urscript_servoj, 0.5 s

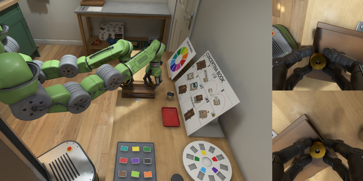R joints 0 58 27 20 47 -131 125, 702 -196 860, 0 0 -100, 22 -97 0, 20, tips 18 -19 147, 18 18 146, -18 18 146, -18 -19 147. L joints -29 35 50 27 59 -147 -122, 575 -78 859, 0 0 -100, 86 -51 0, 19, tips 18 18 147, 18 -18 146, -18 -18 147, -18 18 146. Torso joints 558. Base. Camera 92 -711 1539, 50 54 -68, 75 -66 3
servoj([-0.0058, 1.0106, 0.4655, 0.3419, 0.8228, -2.2800, 2.1763]) # right
rq_move(214) # right
set_thumb([0.018, -0.019, 0.147]) # right
set_index([0.018, 0.018, 0.146]) # right
set_middle([-0.018, 0.018, 0.146]) # right
set_ring([-0.018, -0.019, 0.147]) # right
servoj([-0.5115, 0.6169, 0.8715, 0.4747, 1.0375, -2.5718, -2.1212]) # left
rq_move(216) # left
set_thumb([0.018, 0.018, 0.147]) # left
set_index([0.018, -0.018, 0.146]) # left
set_middle([-0.018, -0.018, 0.147]) # left
set_ring([-0.018, 0.018, 0.146]) # left
set_torso([0.558])
set_base([0.000, 0.000, 0.0000])

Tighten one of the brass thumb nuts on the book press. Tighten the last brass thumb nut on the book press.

servoj([-0.0040, 1.0256, 0.3415, 0.5040, 0.8928, -2.3754, 1.0191]) # right
rq_move(218) # right
set_thumb([0.019, -0.017, 0.147]) # right
set_index([0.018, 0.018, 0.147]) # right
set_middle([-0.018, 0.017, 0.146]) # right
set_ring([-0.018, -0.017, 0.147]) # right
servoj([-0.5103, 0.6190, 1.0543, 0.1874, 0.8858, -2.3666, -1.0821]) # left
rq_move(218) # left
set_thumb([0.018, 0.017, 0.147]) # left
set_index([0.018, -0.017, 0.146]) # left
set_middle([-0.018, -0.018, 0.146]) # left
set_ring([-0.018, 0.017, 0.146]) # left
set_base([0.000, 0.000, 0.0002])
